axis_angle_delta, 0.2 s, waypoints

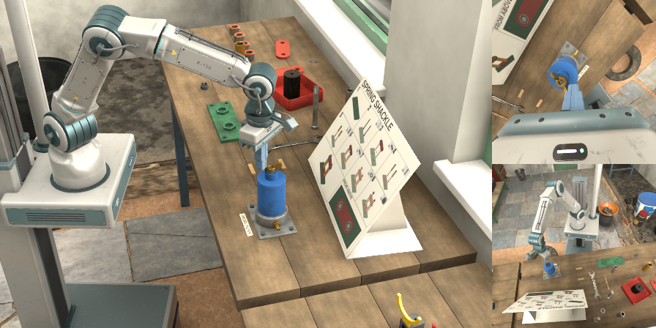R 571 -160 189, 0 0 -100, -53 -85 0, 0. Base. Camera 626 -1485 1129, -6 81 -58, 100 5 -2

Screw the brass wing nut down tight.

position: 0.8 0.4 1.5; rotation: 0.00 0.00 1.00 1.0
base: 0.0 0.0 0.0
